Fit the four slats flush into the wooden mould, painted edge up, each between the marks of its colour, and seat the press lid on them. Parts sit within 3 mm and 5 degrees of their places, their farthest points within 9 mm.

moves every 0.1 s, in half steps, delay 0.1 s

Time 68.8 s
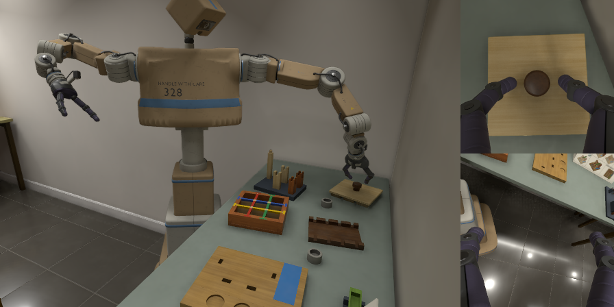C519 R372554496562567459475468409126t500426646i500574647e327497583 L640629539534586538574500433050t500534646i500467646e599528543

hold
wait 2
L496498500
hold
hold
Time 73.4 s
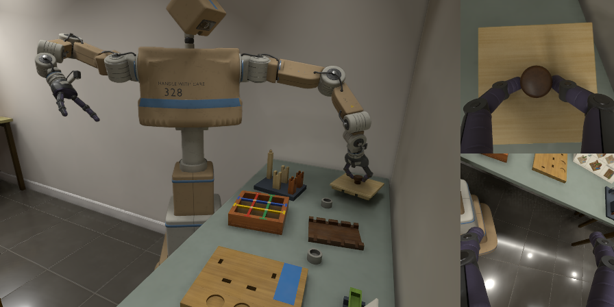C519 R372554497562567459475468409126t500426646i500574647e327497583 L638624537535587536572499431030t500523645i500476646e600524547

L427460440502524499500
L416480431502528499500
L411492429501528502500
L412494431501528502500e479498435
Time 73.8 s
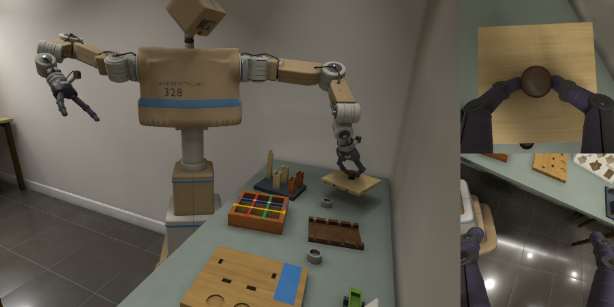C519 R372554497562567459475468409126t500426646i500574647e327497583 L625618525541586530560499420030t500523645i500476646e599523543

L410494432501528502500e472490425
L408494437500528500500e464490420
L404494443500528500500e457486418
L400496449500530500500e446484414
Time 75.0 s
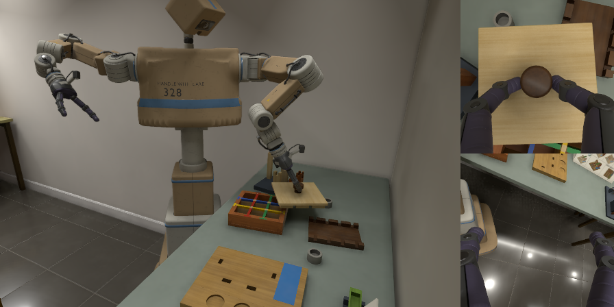C519 R372554497562567459475468409126t500426646i500574647e327497584 L561617495550586500499500400030t500523645i500476646e559517495

L387500496501528502500e373496471
L394502495500528500500e378498484
L415510499500522500500e404506495
L442516501501516502500e442516501
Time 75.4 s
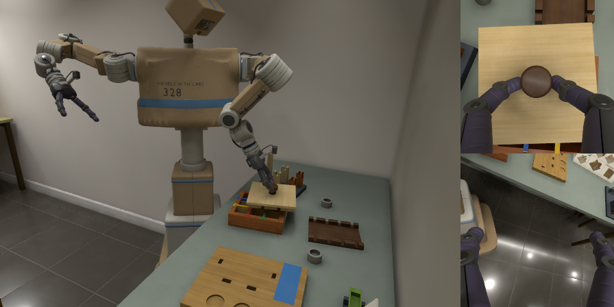C519 R371554497562567459475468409126t500426646i500574647e327497584 L537618493549586489478500402030t500523645i500476646e532516489

L472514501
L491508499
L501504502
L503500501
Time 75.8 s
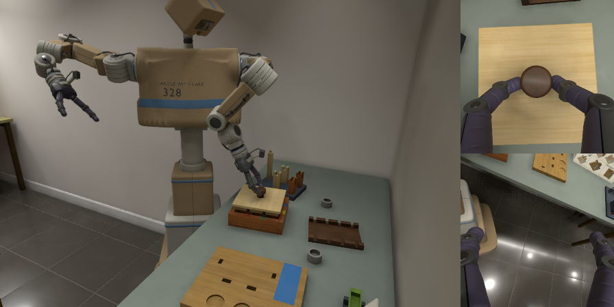C519 R372554497562567459475468409126t500426646i500574647e327497584 L529621493548587486471501404030t500523645i500476646e524519489

L501498502
hold
hold
hold
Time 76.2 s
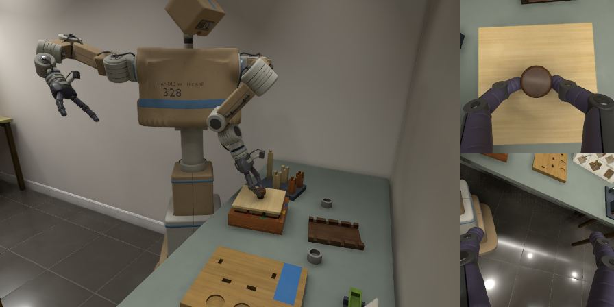C519 R372554497562567459475468409126t500426646i500574647e327497584 L529622493548587486471501404030t500523645i500476646e524520489

hold
L503498503
L506498504
hold
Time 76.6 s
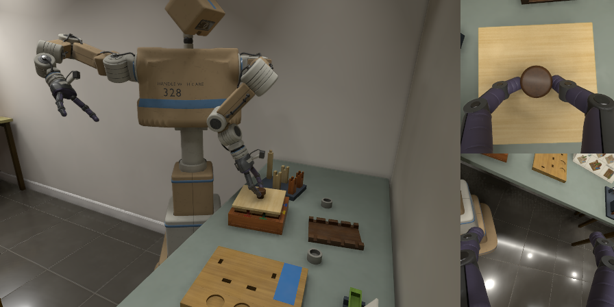C519 R372554497562567459475468409126t500426646i500574647e327497584 L529622493548587486471501404030t500523645i500476646e524520489

hold
hold
hold
L503498503498502501500
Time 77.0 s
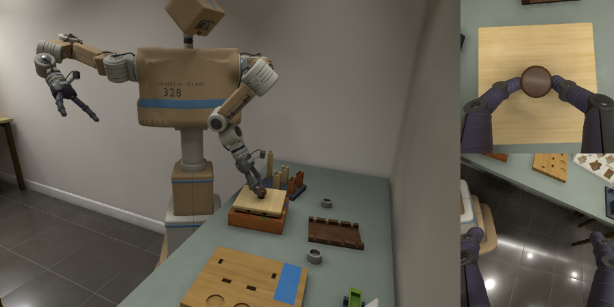C519 R372554497562567459475468409126t500426646i500574647e327497584 L529622493548587486471501404030t500523645i500476646e524520489

L503502503
L502506504
L502506504
L501506502
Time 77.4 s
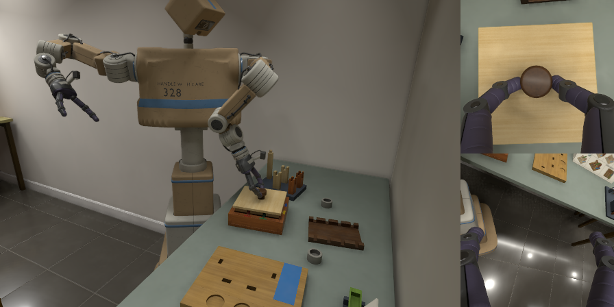C519 R372554497562567459475468409126t500426646i500574647e327497584 L530623493548587485471500404030t500523645i500476646e524521489

L501506502
L502508504
L503508503
L503506501
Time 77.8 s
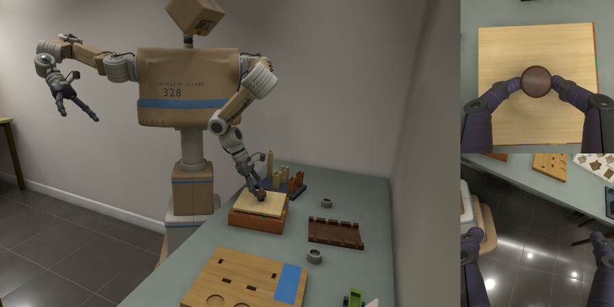C519 R372554497562567459475468409126t500426646i500574647e327497584 L530625493548587485471500404030t500523645i500476646e524523489

L501506502
L501508502
hold
L502502504
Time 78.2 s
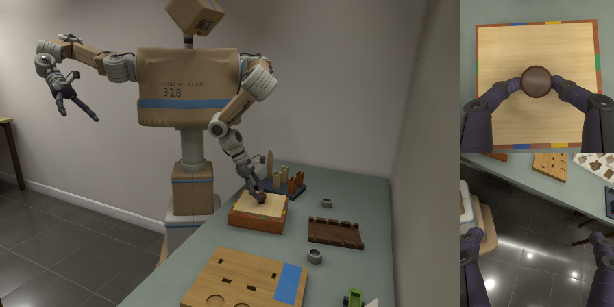C519 R372554497562567459475468409126t500426646i500574647e327497584 L530627493548587485471500404030t500523645i500476646e524524489

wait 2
L503502503500500500500t500485495i500523492
L503500503t500500499i500501500
Lt500502500i500498500
L503494501t500503500i500496500
L501472502t500510500i500490500
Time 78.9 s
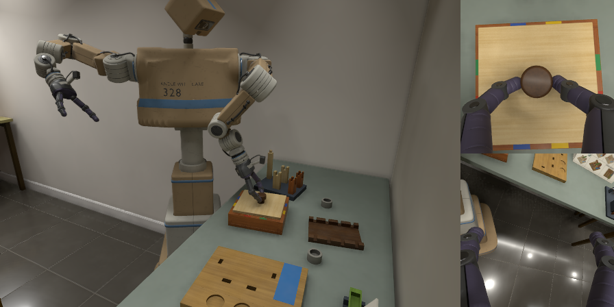C519 R372554497562567459475468409126t500426646i500574647e327497584 L530627493548586485470500404034t500525645i500474646e524525489

L502446506t500516500i500485500
Re499498498 L516426517t500511500i500490500e504430498
L532418534e503414503
L545418550t500501501e516422506
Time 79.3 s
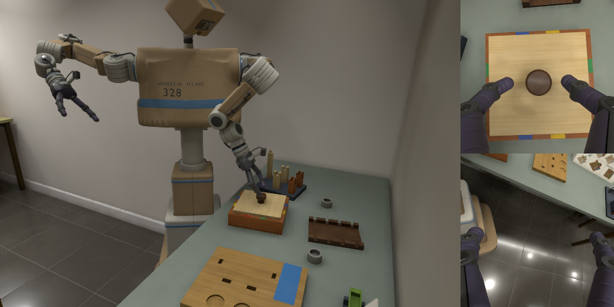C519 R372554497562567459475468409126t500426646i500574647e327497584 L531618494548587485470500404060t500539645i500462646e525516489

L551426559e525440507
L544444547e513454510
L534460533e479442513
L517478519e472458512
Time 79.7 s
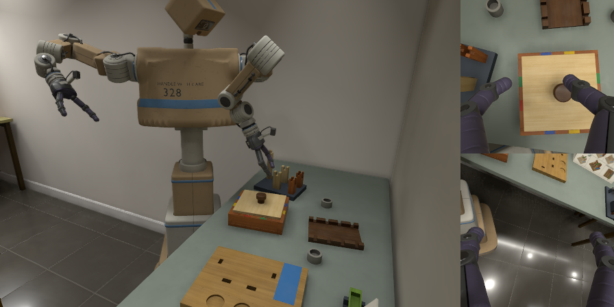C519 R372554497562567459475468409126t500426646i500574647e327497584 L541602505547587484470499405062t500540646i500461646e527499491

L506490508e487482505
hold
hold
hold
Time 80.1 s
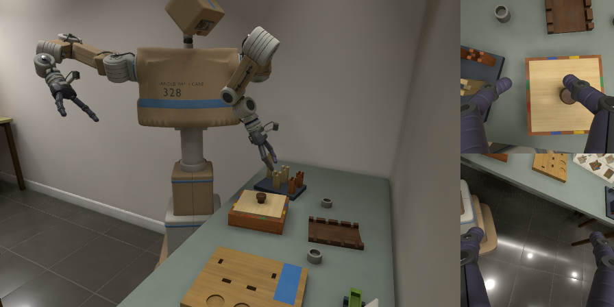C519 R371554497562567459475468409126t500426646i500574647e327497583 L542600507548586485470500404062t500540646i500461646e525497492

hold
hold
L499500503e486496504
hold
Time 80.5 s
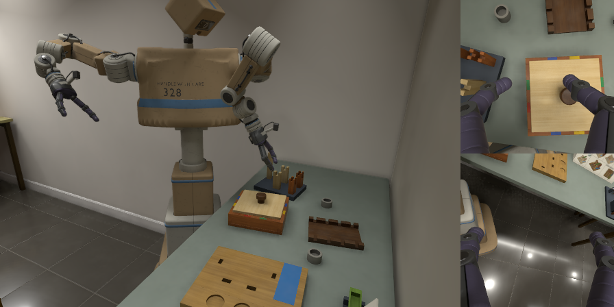C519 R372554497562567459475468409126t500426646i500574647e327497584 L542600507548587485471500404062t500540646i500461646e524496492

hold
hold
L503498503
hold
hold
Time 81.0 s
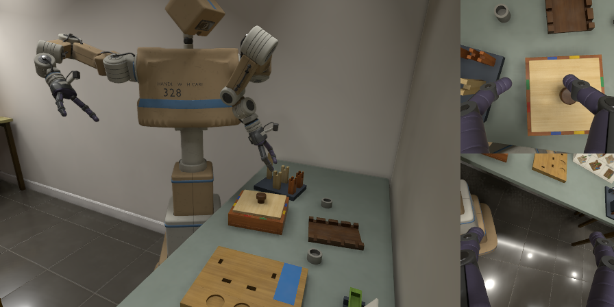C519 R372554497562567459475468409126t500426646i500574647e327497584 L542600507548587485471500404062t500540646i500461646e524496492

hold
hold
hold
hold
